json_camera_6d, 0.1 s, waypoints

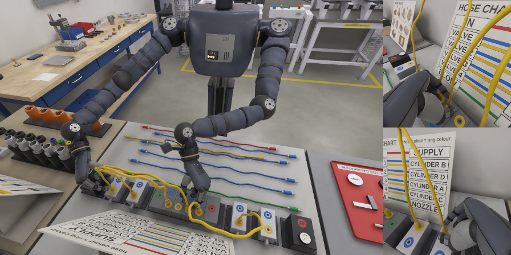R -296 197 643, 68 61 41, -19 69 -70, 7, tips 16 31 124, 16 62 125, 7 43 74, -10 40 66, -21 39 59. L -12 240 582, -32 91 27, -77 -42 48, 7, tips 15 -31 124, 15 -62 125, 6 -44 73, -10 -40 66, -22 -39 60. Base. Camera 674, -4 -72 -70
{"right": {"position": [-0.296, 0.197, 0.643], "rotation": [0.713, -0.397, -0.578, -0.189, 0.685, -0.704], "gripper": 0.007, "thumb": [0.016, 0.031, 0.124], "index": [0.016, 0.062, 0.125], "middle": [0.007, 0.043, 0.074], "ring": [-0.010, 0.040, 0.066], "little": [-0.021, 0.039, 0.059]}, "left": {"position": [-0.012, 0.240, 0.582], "rotation": [-0.551, 0.054, -0.832, -0.769, -0.420, 0.482], "gripper": 0.007, "thumb": [0.015, -0.031, 0.124], "index": [0.015, -0.062, 0.125], "middle": [0.006, -0.044, 0.073], "ring": [-0.010, -0.040, 0.066], "little": [-0.022, -0.039, 0.060]}, "base": [0.000, 0.000, 0.000]}

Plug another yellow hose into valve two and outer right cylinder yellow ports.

{"right": {"position": [-0.295, 0.198, 0.643], "rotation": [0.713, -0.397, -0.578, -0.189, 0.685, -0.703], "gripper": 0.007, "thumb": [0.016, 0.032, 0.124], "index": [0.015, 0.062, 0.125], "middle": [0.006, 0.043, 0.074], "ring": [-0.010, 0.041, 0.066], "little": [-0.021, 0.039, 0.060]}, "left": {"position": [-0.011, 0.241, 0.583], "rotation": [-0.551, 0.054, -0.833, -0.769, -0.421, 0.481], "gripper": 0.008, "thumb": [0.013, -0.031, 0.124], "index": [0.014, -0.063, 0.125], "middle": [0.006, -0.044, 0.074], "ring": [-0.010, -0.040, 0.066], "little": [-0.021, -0.039, 0.059]}, "base": [0.000, 0.000, 0.000]}
